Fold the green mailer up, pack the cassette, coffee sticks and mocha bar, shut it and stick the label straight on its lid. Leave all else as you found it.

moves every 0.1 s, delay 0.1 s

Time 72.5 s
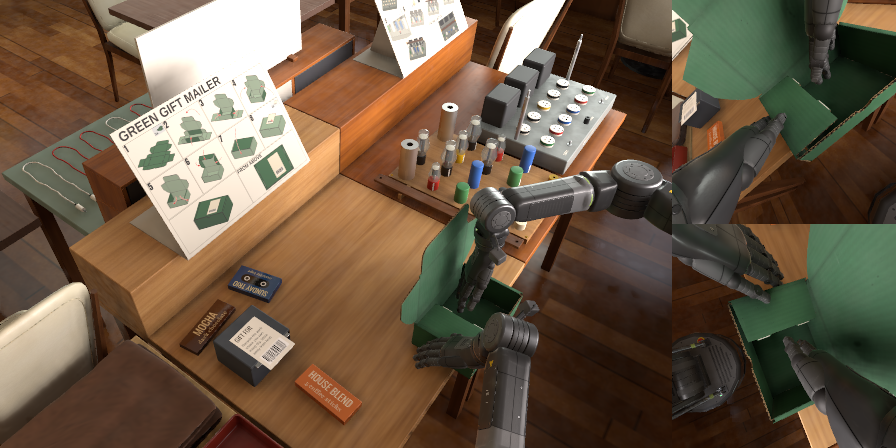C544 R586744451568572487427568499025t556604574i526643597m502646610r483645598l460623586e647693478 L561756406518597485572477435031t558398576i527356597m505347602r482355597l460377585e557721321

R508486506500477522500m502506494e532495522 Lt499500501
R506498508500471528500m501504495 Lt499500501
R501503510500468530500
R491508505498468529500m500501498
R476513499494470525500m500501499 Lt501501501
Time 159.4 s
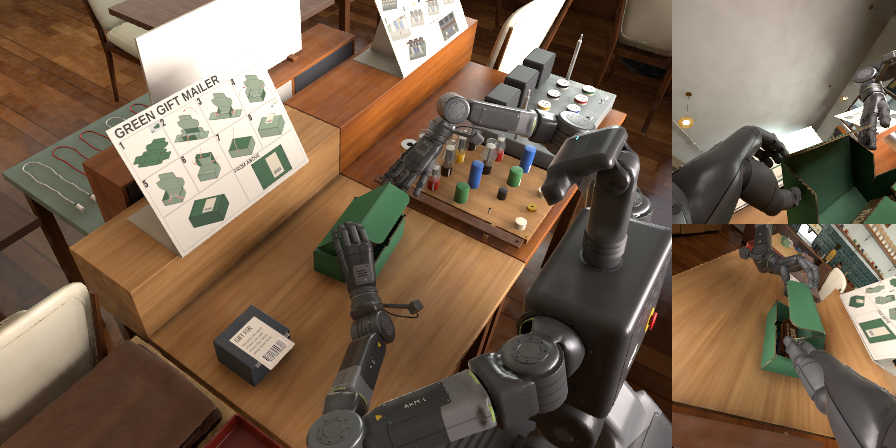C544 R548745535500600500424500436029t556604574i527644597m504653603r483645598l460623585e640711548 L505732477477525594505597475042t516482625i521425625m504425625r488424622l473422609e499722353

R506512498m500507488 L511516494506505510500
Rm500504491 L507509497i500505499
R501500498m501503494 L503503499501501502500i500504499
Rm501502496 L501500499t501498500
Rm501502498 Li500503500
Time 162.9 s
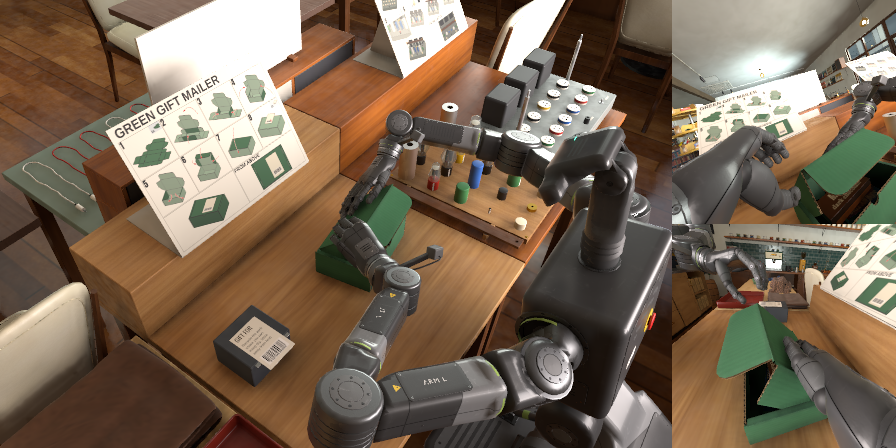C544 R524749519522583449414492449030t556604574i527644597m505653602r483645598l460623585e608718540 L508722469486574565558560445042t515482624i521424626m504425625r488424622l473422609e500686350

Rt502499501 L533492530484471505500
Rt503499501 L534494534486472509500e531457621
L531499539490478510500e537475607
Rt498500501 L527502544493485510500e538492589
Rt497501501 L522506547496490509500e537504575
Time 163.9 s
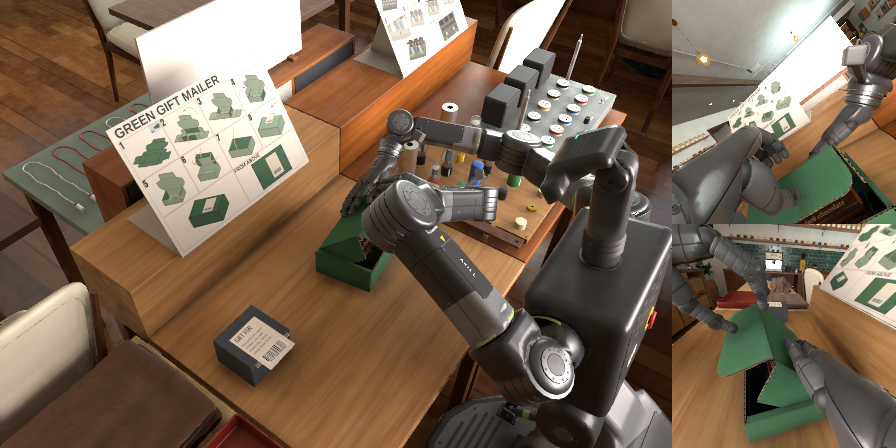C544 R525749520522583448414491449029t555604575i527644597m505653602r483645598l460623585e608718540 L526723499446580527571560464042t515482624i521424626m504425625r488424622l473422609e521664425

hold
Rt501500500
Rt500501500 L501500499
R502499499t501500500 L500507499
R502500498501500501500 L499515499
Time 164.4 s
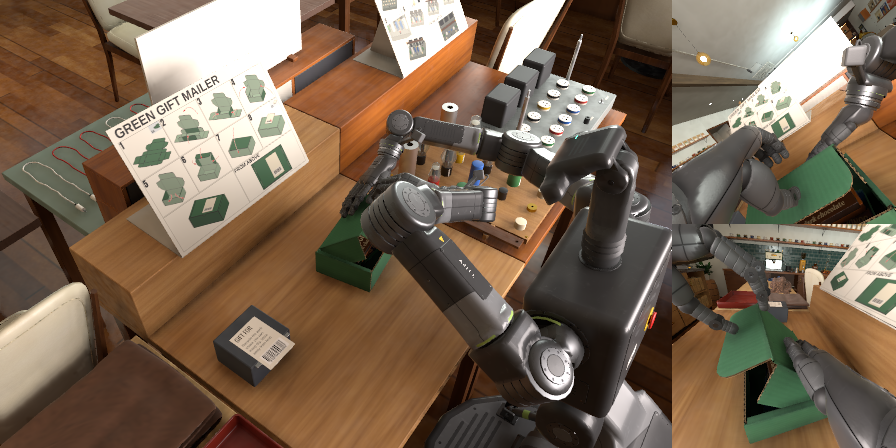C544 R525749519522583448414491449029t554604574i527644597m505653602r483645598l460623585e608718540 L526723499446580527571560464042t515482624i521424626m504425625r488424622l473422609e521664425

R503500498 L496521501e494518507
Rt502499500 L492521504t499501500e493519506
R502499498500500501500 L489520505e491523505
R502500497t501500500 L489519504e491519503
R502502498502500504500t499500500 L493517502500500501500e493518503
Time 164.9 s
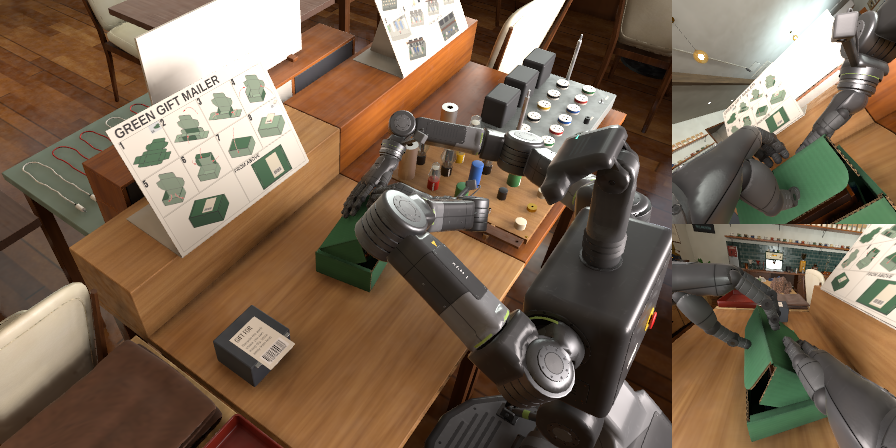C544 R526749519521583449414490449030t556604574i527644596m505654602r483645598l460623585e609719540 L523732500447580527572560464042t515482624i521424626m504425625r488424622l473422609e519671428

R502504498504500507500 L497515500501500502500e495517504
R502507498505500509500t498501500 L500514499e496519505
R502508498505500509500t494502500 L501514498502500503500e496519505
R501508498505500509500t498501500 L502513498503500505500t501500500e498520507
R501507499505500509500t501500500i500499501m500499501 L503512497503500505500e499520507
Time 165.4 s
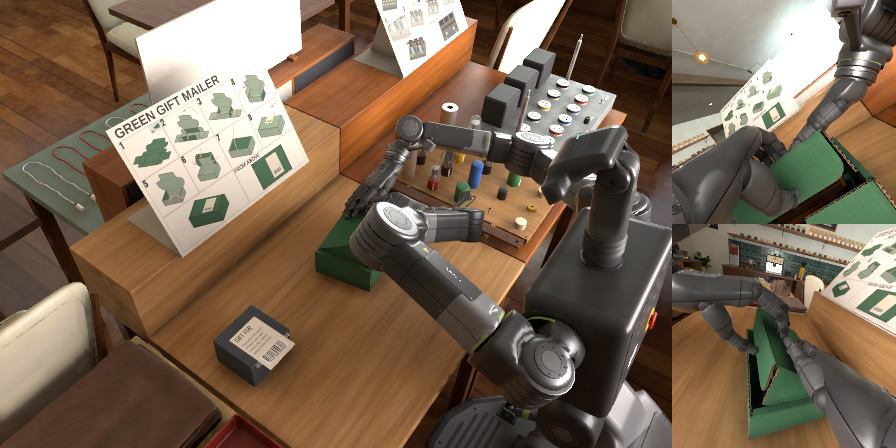C544 R526753519510588454416483449029t553605575i527644596m505654601r483645597l460623585e615721542 L522739501444578528570562465043t515483624i521424626m504425625r488424622l473422609e516680429

R502505502506499510500 L506507496497500494500e493512497
R502502507508499511500 L508501494490500481500e487503486
R503495515510496509500 L508498494485500472500e482498478
R504487523513493506500t501500500 L507499495484500469500t500495500i500505499r500504500l500504500e483499478
R505480530515489501500t500501500 L506502496484500468500t500493499i500506499r500505500l500505500
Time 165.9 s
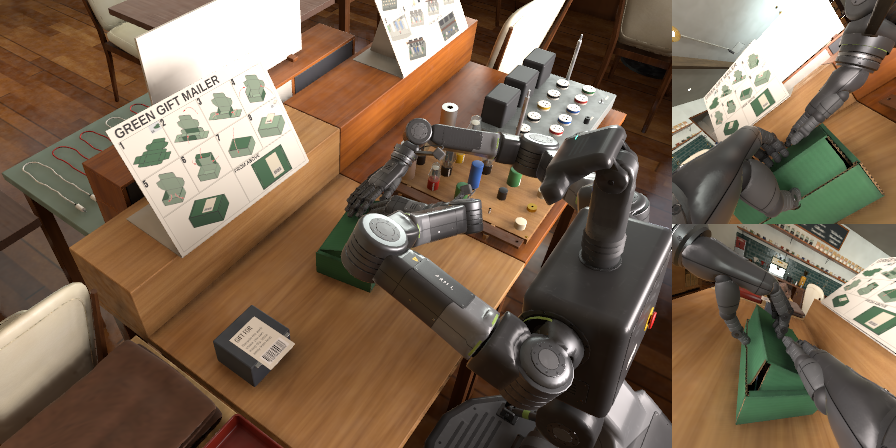C544 R526754523497594466421477443029t556604574i527643597m505653602r483645598l460623585e621723544 L525742499463591518581541459046t515483624i521422626m504422625r488424622l473422609e512684426

R505476533518486498500 L505505497485500469500t499500500i500501500r500499500l500499500
R505474534519485496500t501500500 L504510497489500477500t500502500l500497500e489519491
R505472534520485496500t500499500 L504512497494500488500e494517497
R504471533520484496500t501500500 L505513496498500496500
R504471530520484496500t499500500 L504510497
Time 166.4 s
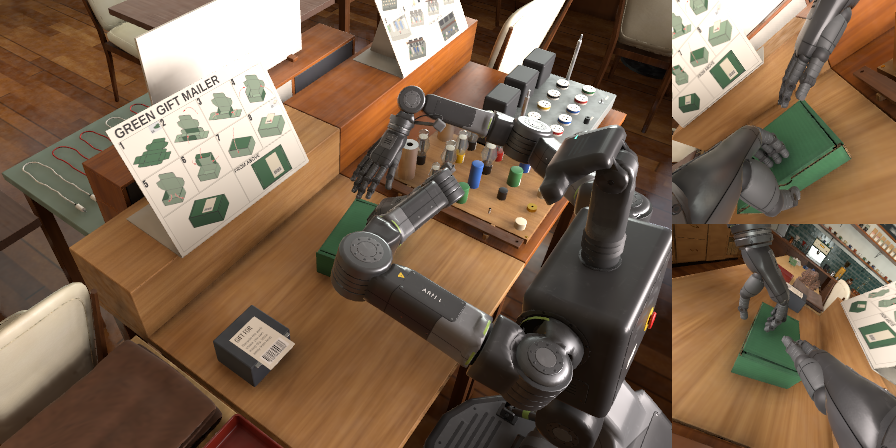C544 R529743541505600495436499423030t558603574i527643597m505653602r483645598l460623585e613711543 L529747497499600500589501455043t515482624i521423626m504424625r488424622l473422609e507690421

R502478519514489497500t497501500 L502507497
R501489508507496498500t498501500 Li500502499
L501503498
L501503498499500499500i500503500
Rt501500500 Li500504500
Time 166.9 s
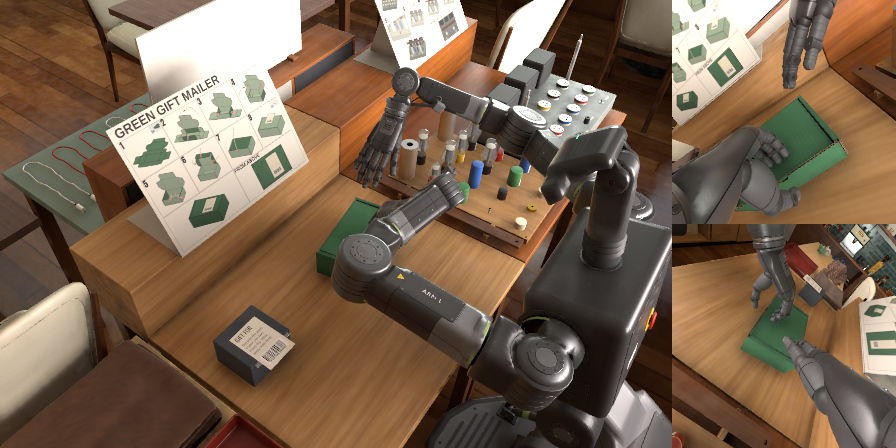C544 R530737549507599511446513417029t556604574i527643597m505653602r483645598l460623585e606702540 L530748497499600501589501455043t515482624i521422625m504425625r488424622l473422609e507691421

Rt499500500 Lm500499501
Rt499500500
R500498497t498501500 Li500505500
hold
Rt498501500 Li500506500
Rt501500500
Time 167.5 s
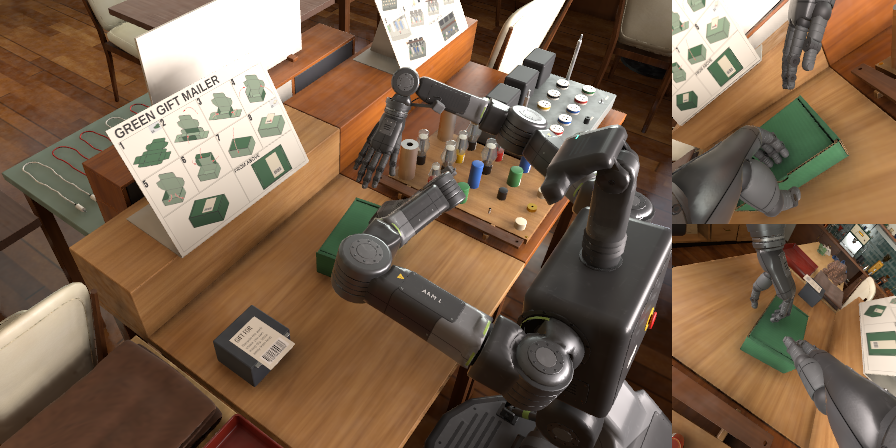C544 R529737549508599511446513417028t555604574i527643597m505653602r483645598l460623585e606702540 L530748497499600501589501455043t515482624i521422625m504425625r488424622l473422609e507691421

Lm499499500
Rt499500500 L501503498i500506500
Rt497501500 L501498498i500507500
L501488498
Rt499500500 L501477498
Rt502499500 L500469499i500498500m501500500
L500473499i500496500
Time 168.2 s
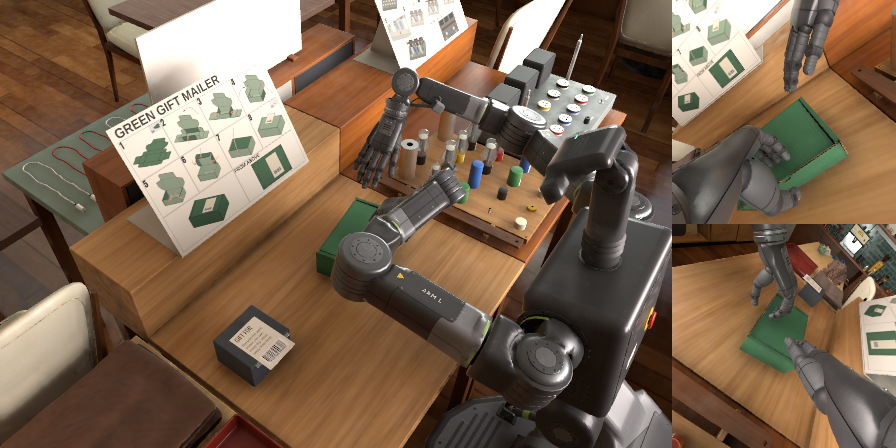C544 R529737549508599511446513417028t553605574i527643597m505653602r483645598l460623585e606702540 L530745497500600500589500455040t515482624i521429625m503424625r488424622l473422609e507689420

L499484499i500496500
hold
Li500499500
Li500499500
hold
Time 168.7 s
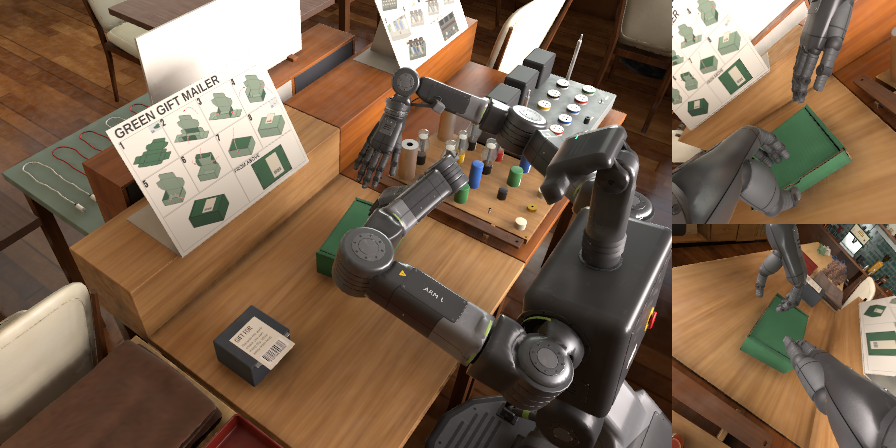C544 R529737549508599511446513417029t555604574i527643597m505653602r483645598l460623585e606702540 L530738497500600500589500455042t515482624i521425625m504424625r488424622l473422609e507686420

hold
L500499498
L500499497
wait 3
B498498504
B490493516
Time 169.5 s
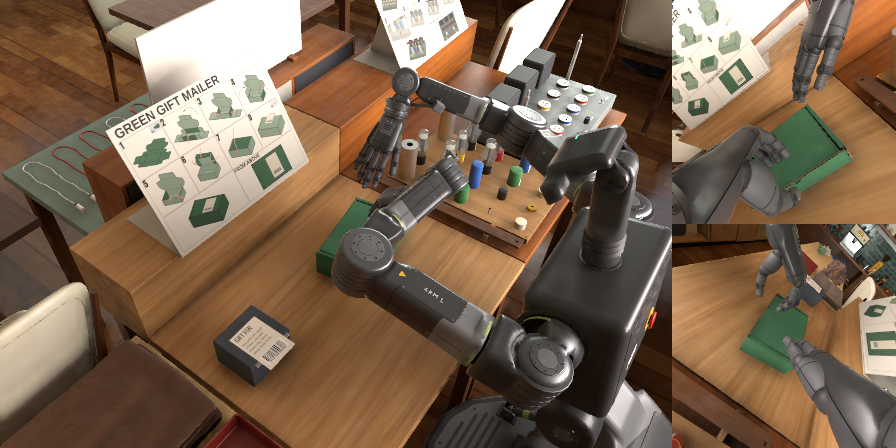C544 R529736549508599511446513417029t555604574i527643597m505653602r483645598l460623585e606702540 L530738496500600500589500455043t515482624i521424625m504424625r488424622l473422609e507686420

R501498498 B479485535
B469477552
B463471561
B462471563
B467474556
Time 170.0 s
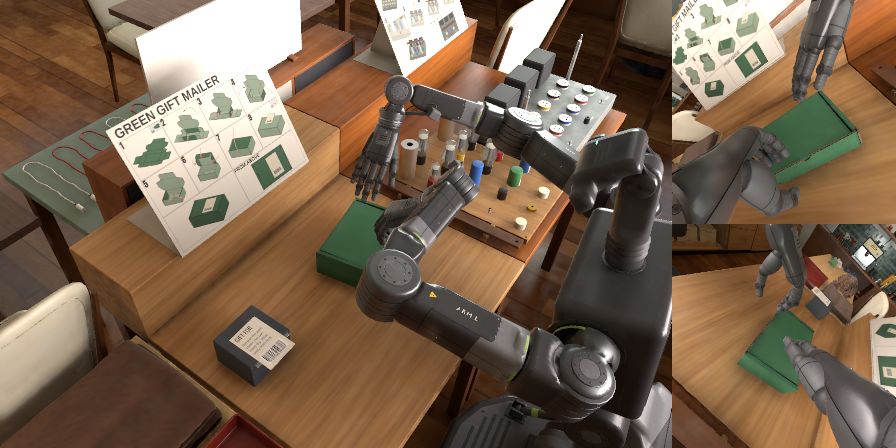C544 R526736535506599512457514411029t555604574i527643597m505653602r483645598l460623585e604702538 L534738484500600500595500467043t515482624i521424625m504424625r488424622l473422609e521686405

B475481543
B486489524
hold
hold
hold
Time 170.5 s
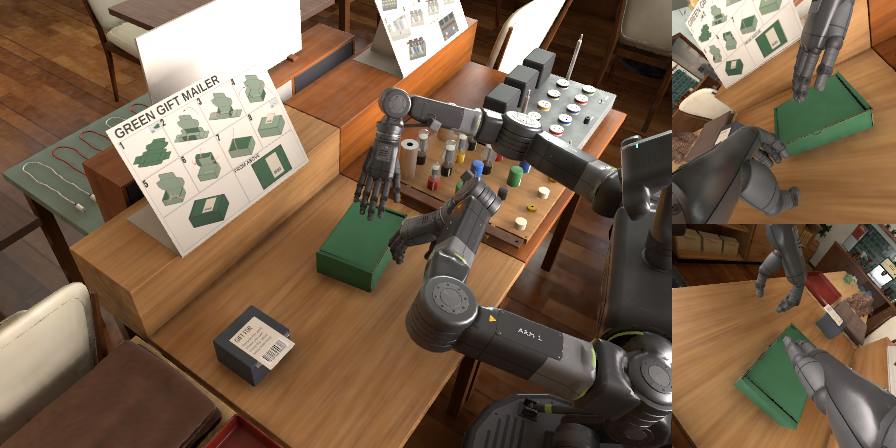C544 R526736523504599513469513406029t555604574i527643597m505653602r483645598l460623585e601702535 L539738473500600500598500480043t515482624i521424625m504424625r488424622l473422609e537687393

hold
hold
hold
hold
hold
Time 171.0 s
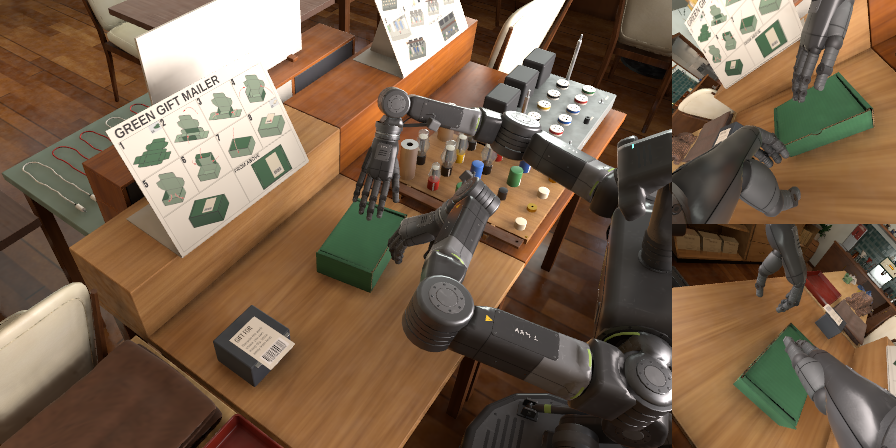C544 R525736523504599513469513406029t555604574i527643597m505653602r483645598l460623585e602702535 L539738473500600500598500479043t515482624i521424625m504424625r488424622l473422609e537686393

hold
hold
R502498501500501500500 L498499495501500501500i500501500r500501500
R503499510500504500500 L485499479503502508500t500495500i500505500m500505500r500505500l500505500
R505499521500508500500 L470500459506504515500
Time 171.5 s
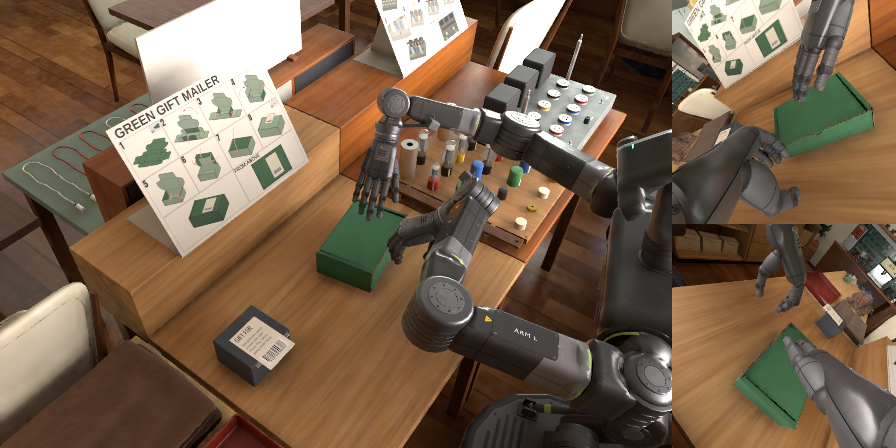C544 R525736523504599513469513406029t555604574i527643597m505653602r483645598l460623585e602702535 L539738473500600500598500479043t515482624i521424625m504424625r488424622l473422609e536686393

R506499528500510500500 L460500446507506519500i500505500m500505500r500505500l500505500e489500433
R507498529500511500500 L458500443508506520500t500496500i500504500m500505500r500504500l500504500
R506498529500511500500 L458499444508506520500
R507499531501511500500 L458501444508506520500t500496500i500503500m500501500e505514423
R506499530501510500500 L458501444508506520500t500499500i500501500m500501500e513517424
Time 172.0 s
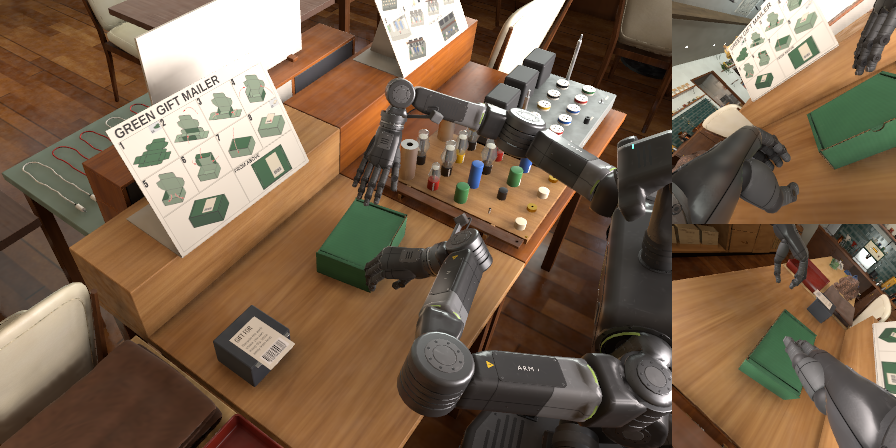C544 R528736536507599511455513412029t555604574i527643597m505653602r483645598l460623585e605702538 L520738451472595512591531473029t515476624i521432626m504432625r488431622l473429609e533688363

R506499527501510500500 L458501444508505520500t500497499i500503499e520520424
R504498517 L458501445508505520500t499500500i500499500e526524427
R502499507500503500500 L457502444508505521500i500499500e532526431
L457502445508506521500e536526439
L457501446508506521500e537524449
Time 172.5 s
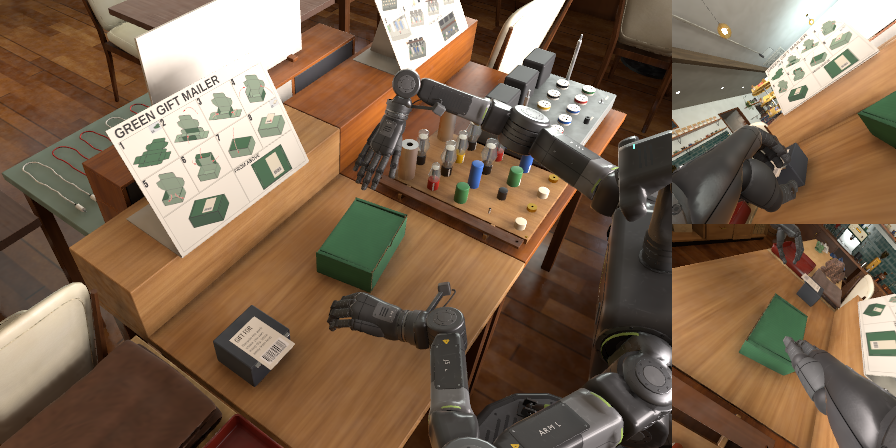C544 R529737547508599511444514418029t555604574i527643597m505653602r483645598l460623585e607701540 L499739425445579527573562471026t515474624i521433625m504433625r488431622l473430609e543698327

L460507452507505518500e530520463
L463512461506504516500e518517480
L468524481504503511500
R501500500 L475532498
L486523508
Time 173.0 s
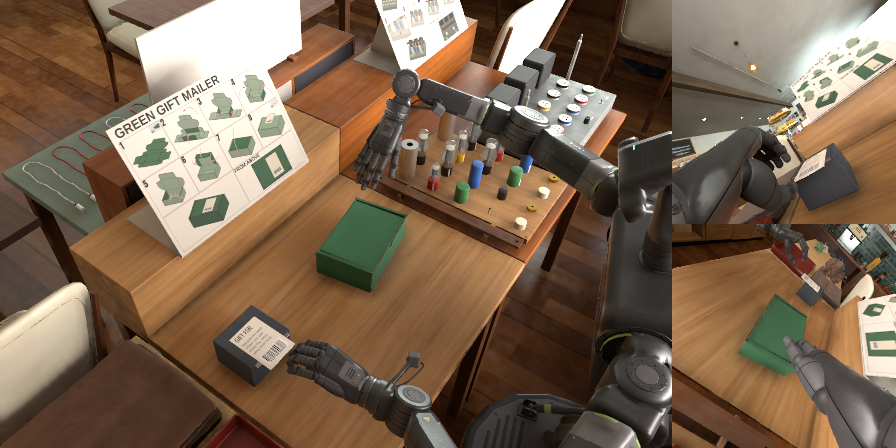C544 R529736546508599511444514418029t555604574i527643597m505653602r483645598l460623585e607701539 L479743404428557539551582474027t515474624i521432625m504433625r488431622l473430609e555707312

L495509505500500501500
L501499501
hold
hold
hold
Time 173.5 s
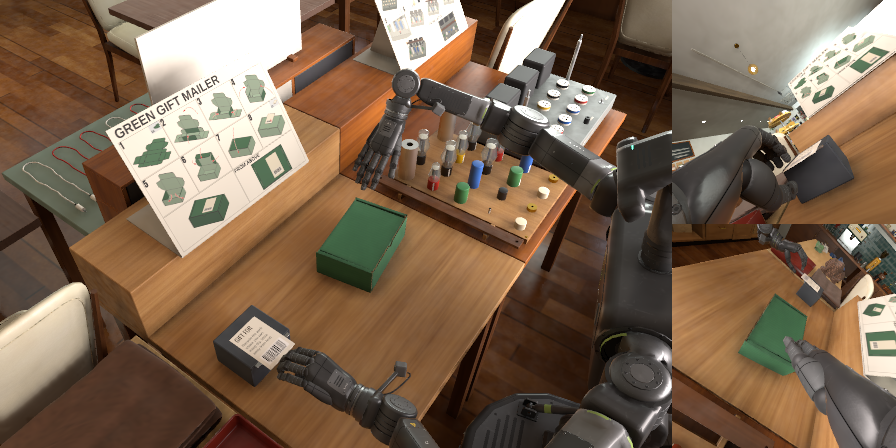C544 R529736546508599511444514418029t555604574i527643597m505653602r483645598l460623585e607701540 L476749406427556540549583474027t515474624i521432625m504433625r488431622l473430609e552710315

R501500500
R501500501 L500498501
hold
hold
hold
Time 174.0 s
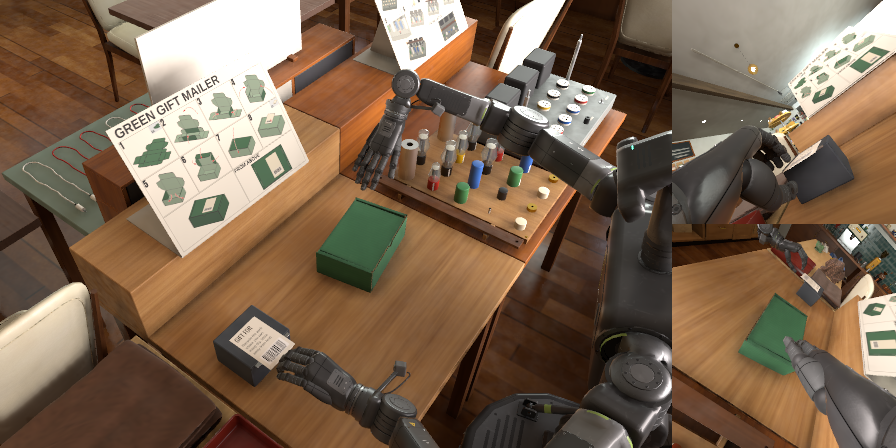C544 R529737547508599511444514418029t555604574i527643597m505653602r483645598l460623585e607701539 L475749407427556540549583474027t515474624i521432625m504433625r488431622l473430609e552710315

L495500507
L488500514
L484501518
L485500516e487500518
L489500512
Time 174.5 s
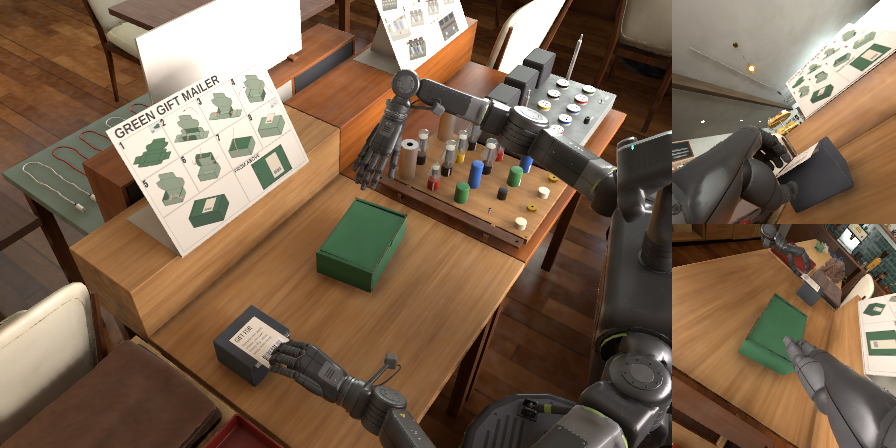C544 R529737547508599511444514418029t555604574i527643597m505653602r483645598l460623585e607701539 L470750411427556540549583474027t515474624i521432625m504433625r488431622l473430609e548711320

L491499508
L495499504
hold
L501498500499500500500
L501498500
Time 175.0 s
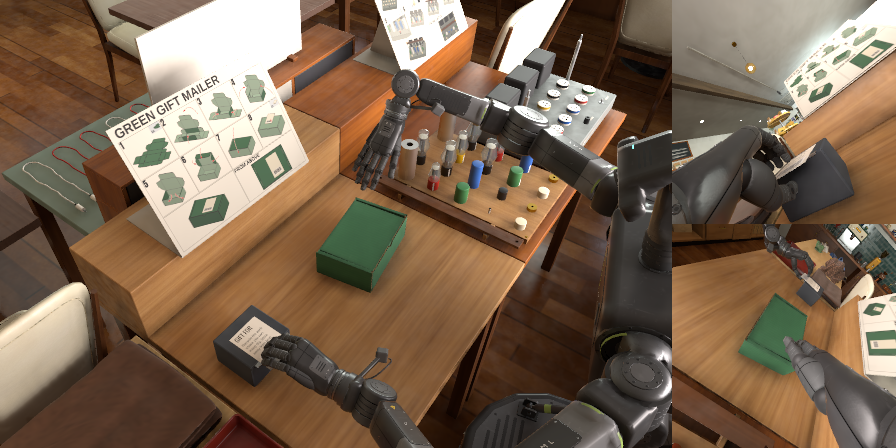C544 R529737547508599511444514418029t555604574i527643597m505653602r483645598l460623585e607701539 L467750414427556540549583474027t515474624i521432625m504433625r488431622l473430609e545711324

hold
hold
Lt500495500i500505500m500505500r500505500l500505500
hold
Lt500495500i500505500m500505500r500505500l500505500
Lt500496500i500505500m500505500r500505500l500505500
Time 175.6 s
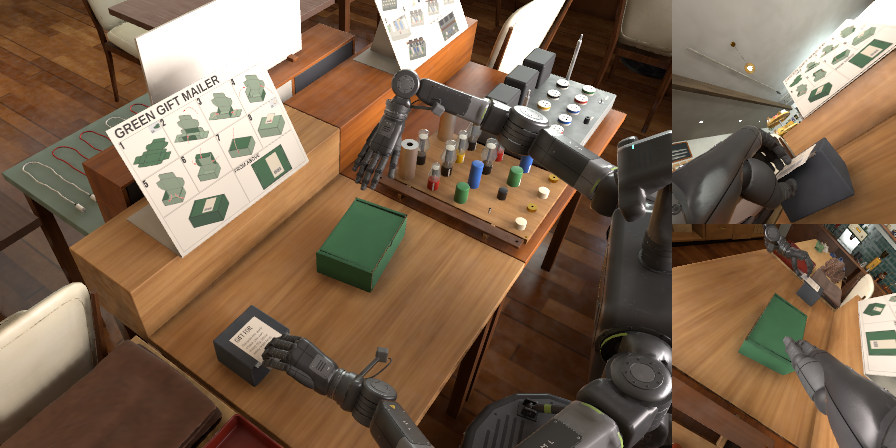C544 R529737547508599511444514418029t555604574i527643597m505653602r483645598l460623585e607701539 L467750414427556539549583473018t515470624i521437625m504437625r488436622l473434609e545711324

Lt500496500i500505500m500505500r500505500l500505500
Lt500496500i500505500m500505500r500505500l500505500
Lt500496500i500505500m500505500r500505500l500505500
Lt500496500i500505500m500505500r500505500l500505500
Lt500496500i500506500m499500500r500505500l500505500
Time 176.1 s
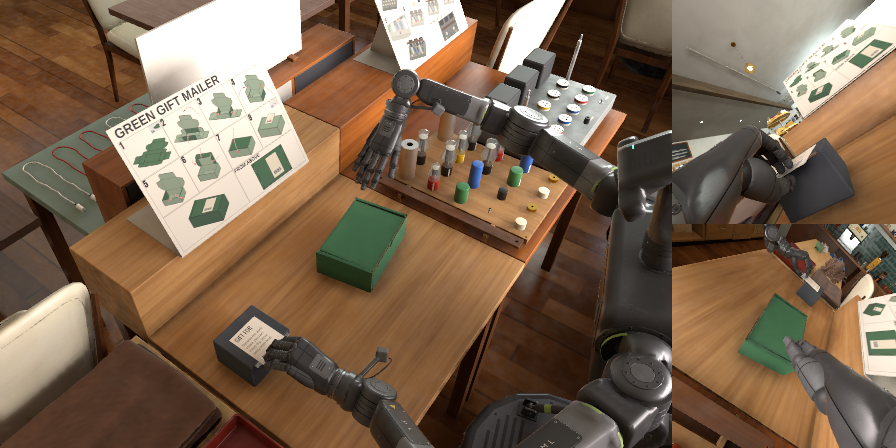C544 R529737547508599511444514418029t555604574i527643597m505653602r483645598l460623585e607701539 L467750415427556539549583473006t515464624i521443626m504443626r488443622l473441609e545711324

Lt500495500i500501499r500505500l500505500
Lt500494500m500499499
Lt501492497i499507497m500504498r500504499l500505500
Lt501492497i499508498r500503499
Lm500505499r500504498
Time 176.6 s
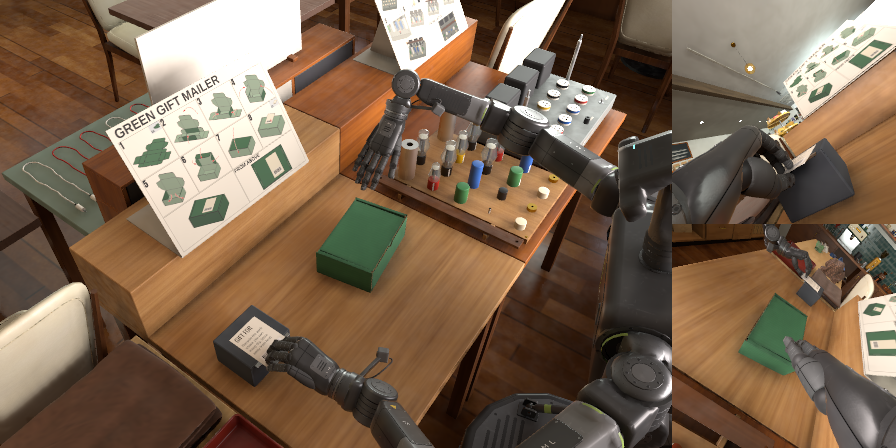C544 R529737547508599511444514418029t555604574i527643597m505653602r483645598l460623585e607701539 L467750414427556539549583473003t515462625i521445625m504444625r488447622l472448610e545711324

hold
Lt501491497i500506498
Lt501490497i500506498
L501501499t501489496i500507498
L502495499t501489496i499508498m501504499
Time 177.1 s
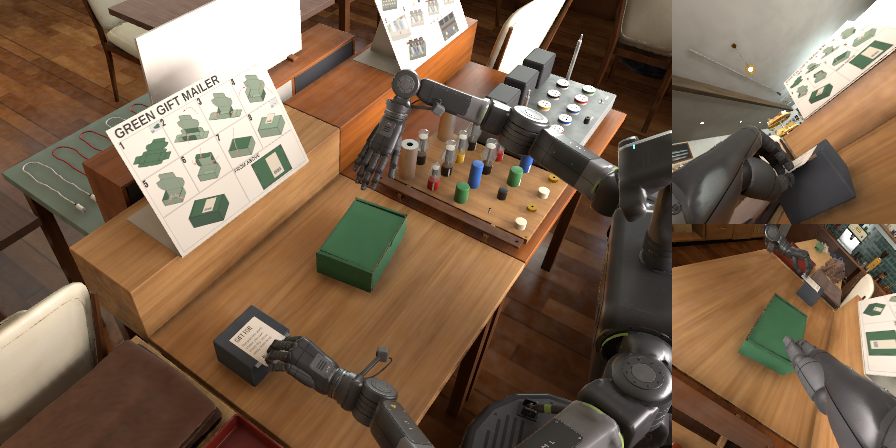C544 R529737547508599511444514418029t555604574i527643597m505653602r483645598l460623585e607701539 L467749415427556540549583473001t515461624i521446626m504445625r487448622l472450609e545711324

L503487498t501488496i499508497
L505477496t501488496i499509496m500504498r501504498
L508469494t501487495i499509496m500504498l500501500e506486490
L510464493t502487495i499509496m500505497r500501500e508484488
L509463494e509484487
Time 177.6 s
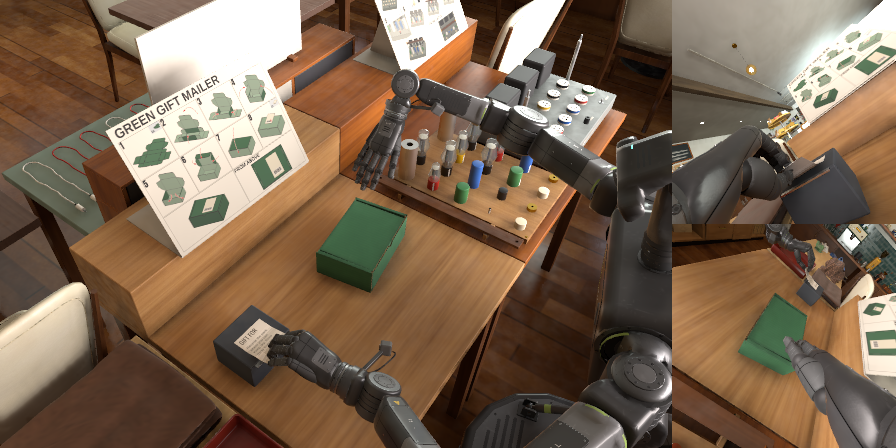C544 R529737547508599511444514418029t555604574i527643597m505653602r483645598l460623585e607701539 L469741413427556539549583473000t515458623i521448625m504446625r488451620l472450609e547708321

L509461495t502486494i499510496e509485488
L511461499t502485494i499511496m500505498r500501500e507485491
L516467512501499501500t502484494m500506498e499488502
L521478528501498502500t503484493i499512495m501506497e488491516
L526489546501497503500e476495533
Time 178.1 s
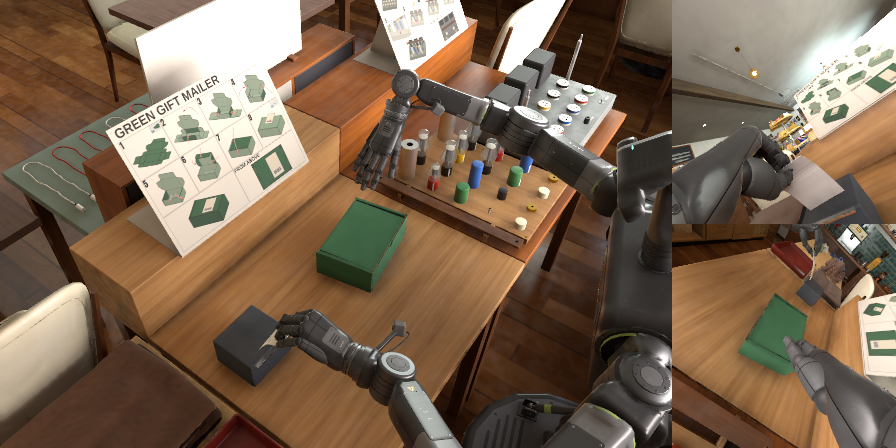C544 R529736547508599511444514418029t555604574i527643597m505653602r483645598l460623585e607701539 L474724414427556539549583474000t514458623i520448626m503447625r488451621l473451609e551701316

L528496557501497503500e469498547
L530499563502497503500e467501559
L530500563501497503500e470503564
L531499562501496503500e475505569
L531499562501496504500e480507573
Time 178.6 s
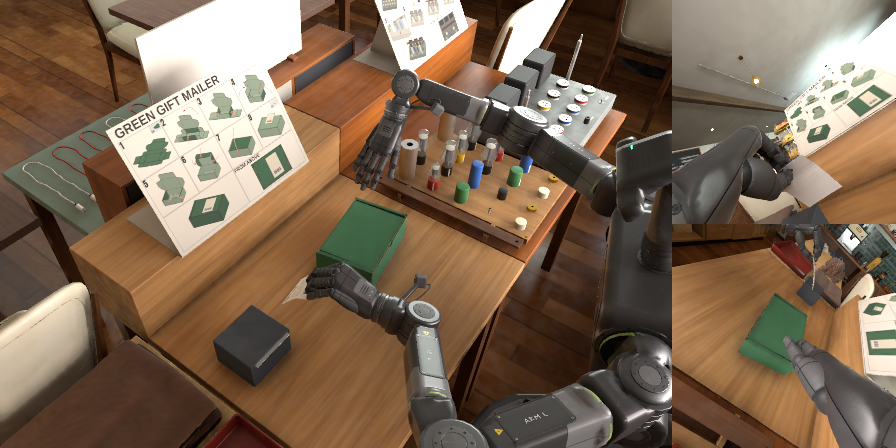C544 R529737547508599511444514418029t555604574i527643597m505653602r483645598l460623585e607701539 L487723442422551536546586478000t514458623i519448625m505447625r488451621l473451609e537700338

L531499562502496504500e486508575
L530501561502497503500e493510574
L527501554e499509565
L525503547e503509555
L524504542e506509549
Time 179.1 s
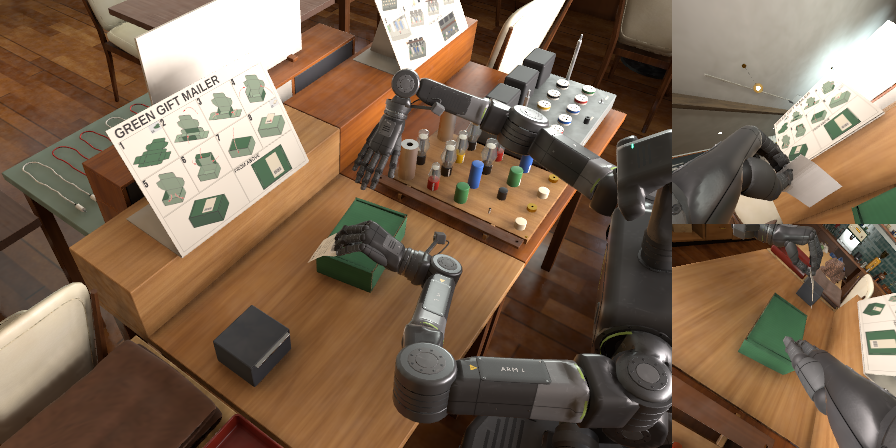C544 R529737547508599511444514418029t555604574i527643597m505653602r483645598l460623585e607701539 L500723470418547533544588482000t514458623i519448625m505447625r488451621l473451609e531703372

L523504541e509508547
L523504541e511508546
L523505541e514509546
L523505541e516509545
L521503539e518508541
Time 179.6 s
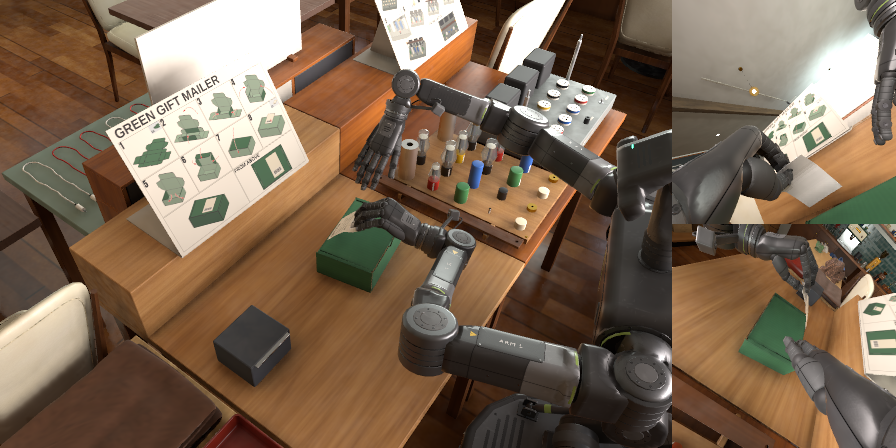C544 R529737547508599511444514418029t555604574i527643597m505653602r483645598l460623585e607701539 L511726491418547533544588482000t514458623i519448625m505447625r488451621l473451609e535707395

L515501525
L507499510
hold
Lt502484494i500513495m500507497r500501500
hold
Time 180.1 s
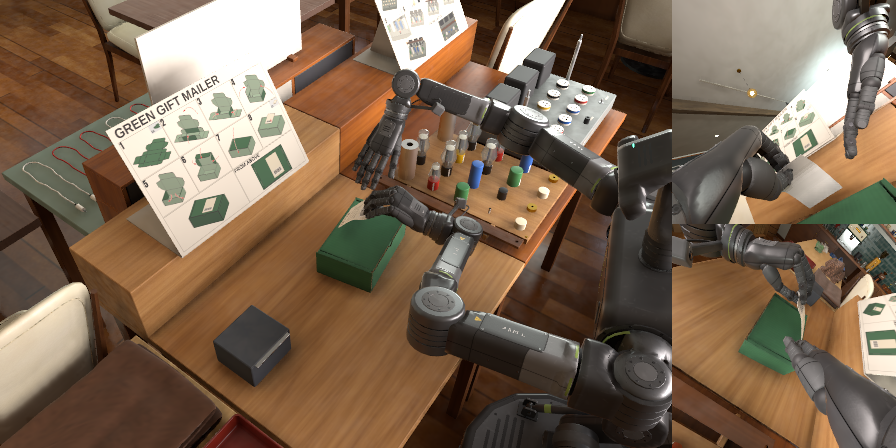C544 R529737547508599511444514418029t555604574i527643597m505653602r483645598l460623585e607701539 L515727500418547533544588482000t514458623i519448625m505447625r488451621l473451609e540709406

hold
hold
L501498498
hold
L500499497
L500499498
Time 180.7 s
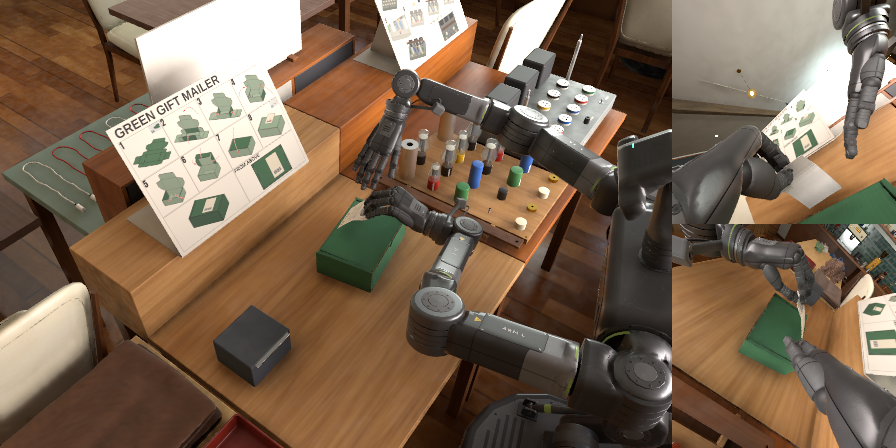C544 R529737547508599511444514418029t555604574i527643597m505653602r483645598l460623585e607701539 L516727500419547534544588482000t514458623i519448626m504448625r488452621l473451609e540709406

hold
hold
R496501491500498501500 L502509497
R491503485501497501500 L505520496
R491504486 L508526493e503515503
R496501493 L511523492e503513503
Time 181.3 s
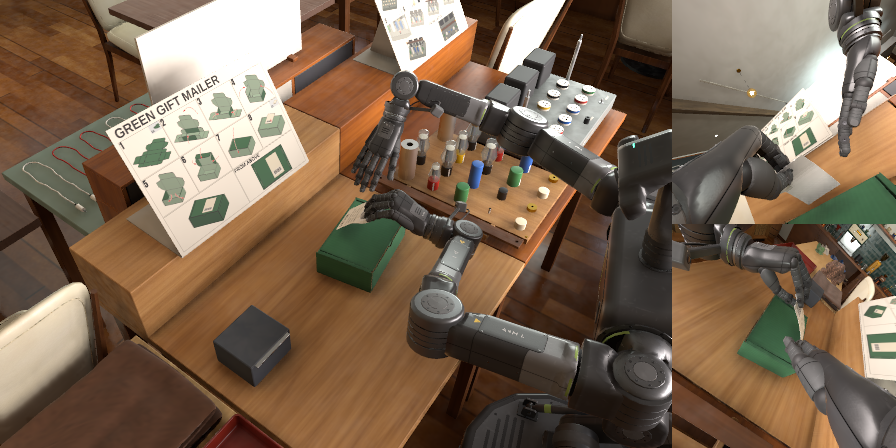C544 R528738545507599511445513417029t555604574i527643597m505653602r483645598l460623585e606701539 L516730499419547534544588482000t514458623i519448626m504448625r488452621l473451609e540711405

R500499498500500500500 L513520493
L513520494e504520501
L509518495e504524499
R501498498 L506516495500499500500e503521498
L503510496
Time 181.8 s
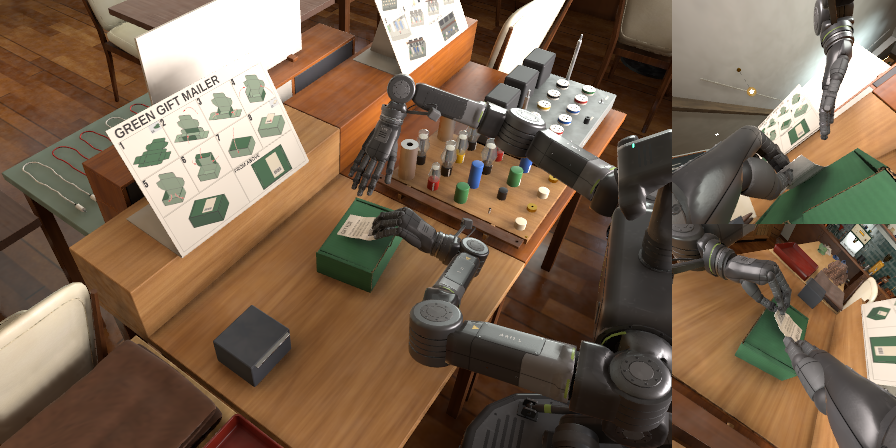C544 R526738543507599512446514417029t555604574i527643597m505653602r483645598l460623585e605701538 L521741497419547534544588482000t514458623i519448626m504448625r488452621l473451609e541719405

hold
hold
hold
hold
hold
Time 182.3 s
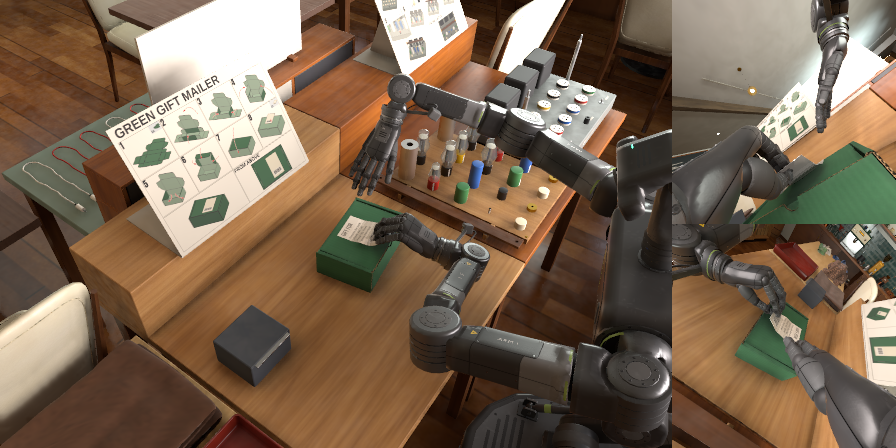C544 R526738543507599512446514417029t555604574i527643597m505653602r483645598l460623585e605702538 L522744496418547533544588483000t514458623i519448626m504448625r488452621l473451609e542722405

hold
R501498498
hold
hold
hold
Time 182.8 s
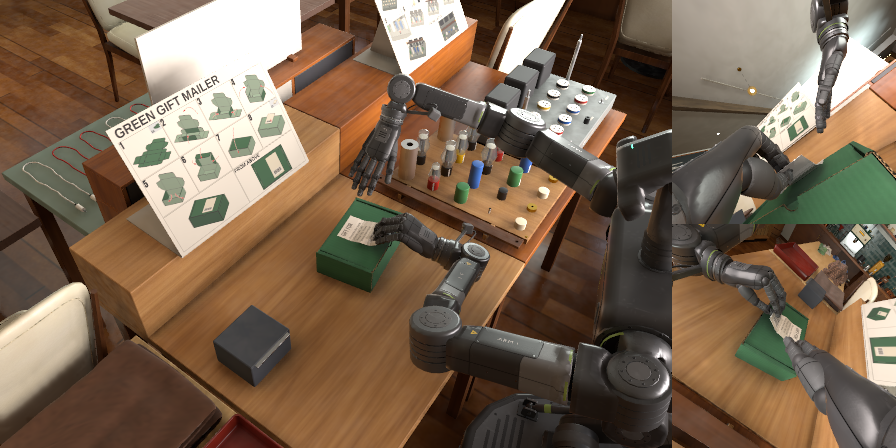C544 R526738543507599512446514417029t555604574i527643597m505653602r483645598l460623585e605702538 L522744496418547533544588482000t514458623i519448626m504448625r488452621l473451609e542722405

R493504482
R486511467
R482518458e490509492
R485520465
R491522475
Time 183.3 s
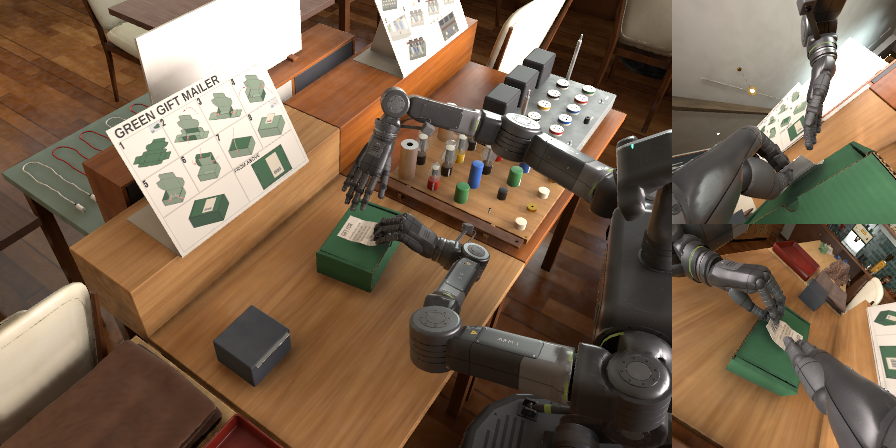C544 R521743532507599512446514417029t555604574i527643597m505653602r483645598l460623585e603704536 L522744496418547533544588483000t514458623i519448626m504448625r488452621l473451609e542722405

R496523485
R500522493 Lt502485494m500507496r500501500
R500517497
R501512499
Rm500499502
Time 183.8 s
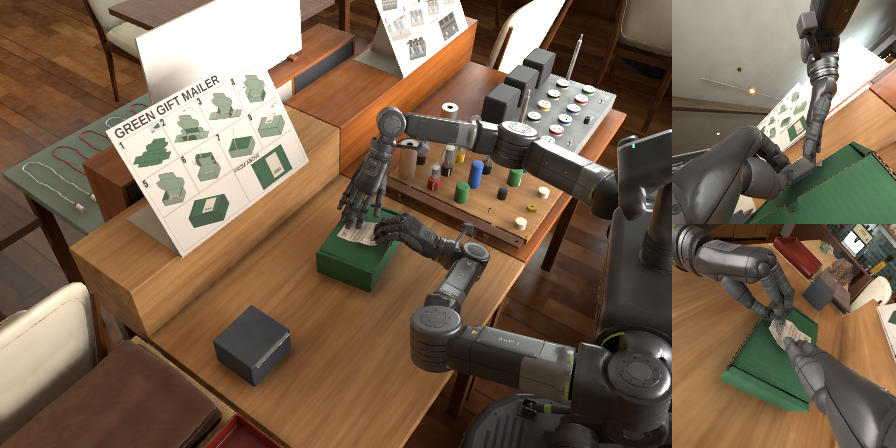C544 R519752527506599510446512417030t555604574i527643597m505656598r483645598l460623585e602709536 L522744496418547533544588482000t514459623i519449625m503448625r488453621l473451609e542722405

Rm499498503 Lm501506497r500501499
Rm499497504
Rm499495506
Rm499495507 Lt501492497i500506497m500503498
Ri500501500m499494507 Lt499500500i500501500m499500500r500499501
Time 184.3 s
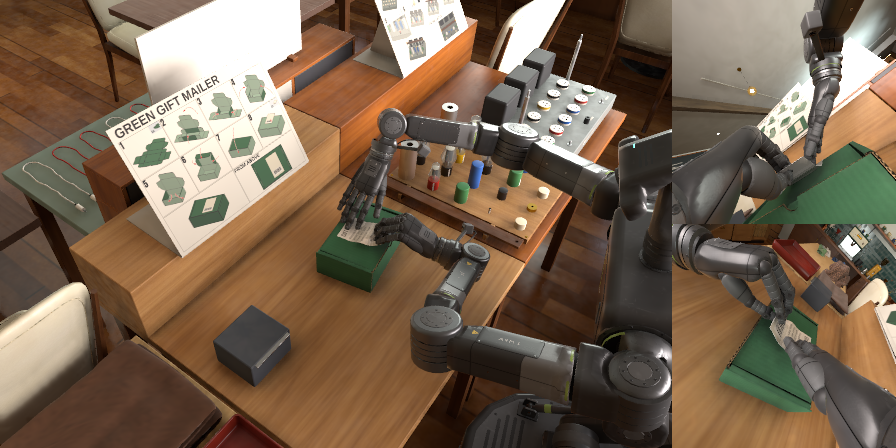C544 R519753527505599509446510417031t555604574i527643597m505657597r483645597l460623585e603710536 L522744496418547533544588482000t514459623i519449625m504448625r488454620l473451609e542722405

Rm498493508r499499501 Lt500501500i500499500m500499500r500498501l500499500
Rm498492510 Lt500502500i500499500m500498500r500497500l500498500
Ri500500499m498492509 Lt500502500i500498500m500498500r500497500l500497500
Ri500499500m499491510 Lt500503500i500497500m500497500r500497500l500496500
Rm499491510 Lt500510500i500489500m500492500r500492500l500490500
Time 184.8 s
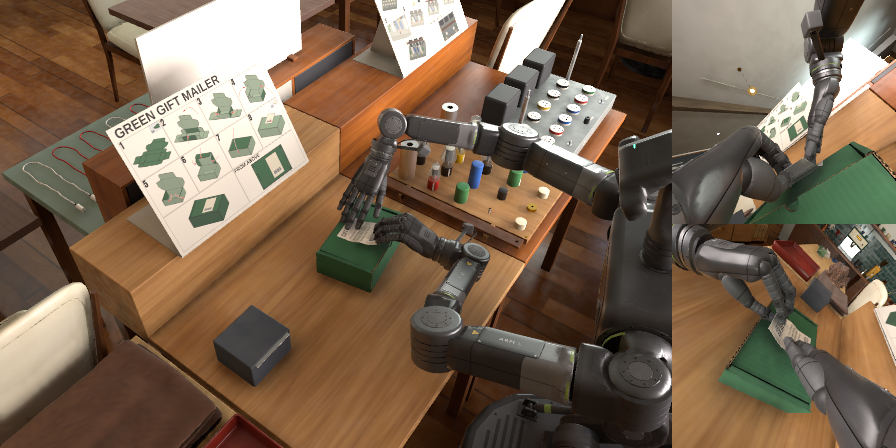C544 R519752527504600509446510417031t555604574i527644597m504656598r482644598l460623585e603710536 L522744496418547533544588482000t514461624i519447626m503445625r488451621l473449609e542722405

Rm499490510 Lt501511500r500487501l499486500
Rm499490511 Lt501511500i501493499r500488501l500489500
Rm499490511 Lt501508501i501498500
Rr500501500 Lm501499500
Rm499489512 Lt501502500
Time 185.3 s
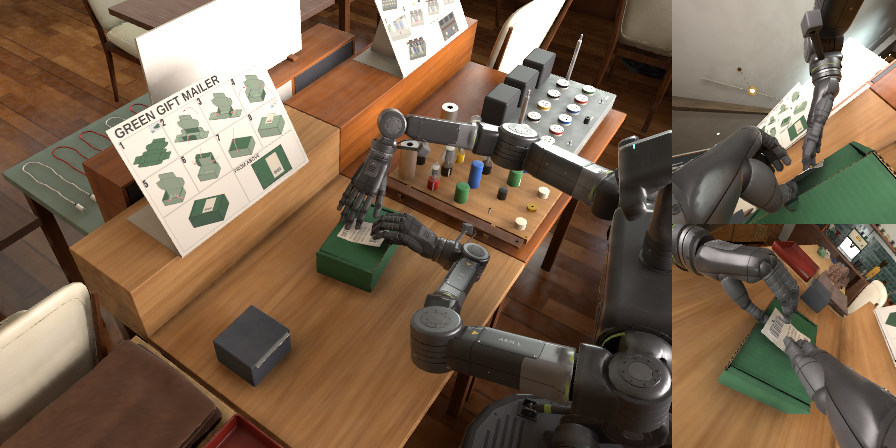C544 R519752526504600508446509416030t555604574i527643597m504656599r482644598l460623585e603710536 L522744496418547533544588483023t515475624i520437625m503438625r488437622l473435609e542722405

Lt501499500
Rm499488512r501500500 Lt501498500
Rm499488513 Lt501497500
Rm499488513 Lt501497500
Rm499488513 L501499499t501497500
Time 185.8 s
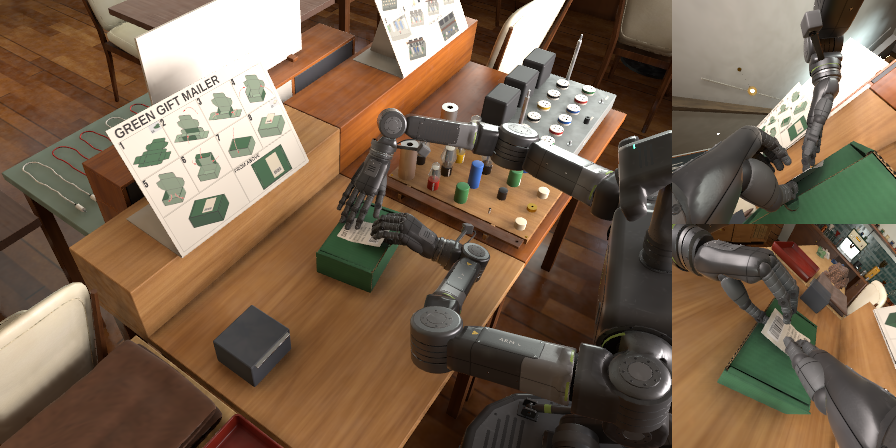C544 R519752526504600508446509416030t555604574i527643597m504655600r483645597l460623585e603710536 L522744496418547533544588482022t515474624i520437626m504437625r488437622l473435609e542722405

Rm499488512 L504499498
Rm499487513 L508500496t501498500
L511500494
Rm498488512 L514498492500501499500e500508496
L512494488497501494500e496508488
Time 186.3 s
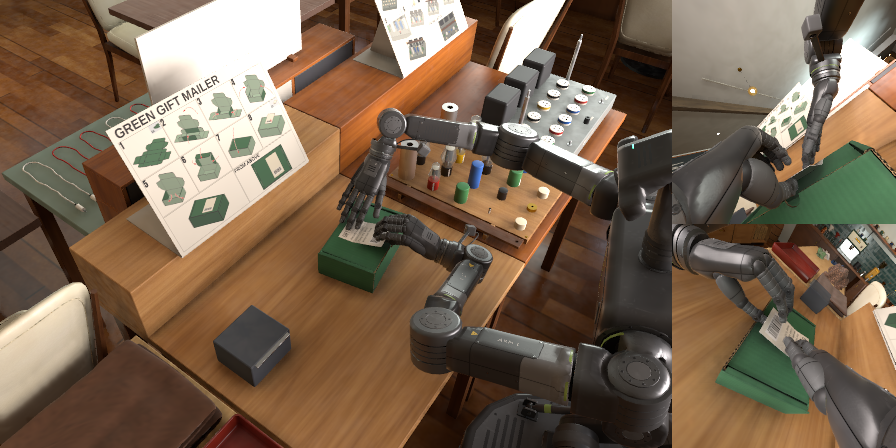C544 R519752526504600508446509416029t555604574i527643597m508654601r483645597l460623585e603710536 L524744495418547533544588482019t516471625i520437626m504437625r488437622l473435609e542723405

Rm494488512 L508489484494502487500
Rm494487512 L498483479489504477500t499499500
Rm493487512 L486482478485506469500t499499500
Rm492487512 L478486479481508464500e482475461
Rm492487513 L476492482480510464500e486474467
